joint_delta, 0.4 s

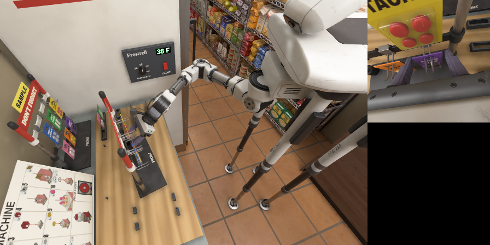R joints 51 86 -87 118 55 -55 45, 812 151 1006, 65 40 -65, 52 -85 0, 66. Torso joints 668. Base. Camera 529 583 1683, 5 -62 -78, -100 -6 -1

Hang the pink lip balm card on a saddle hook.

R525501507531505492502500 B500500500
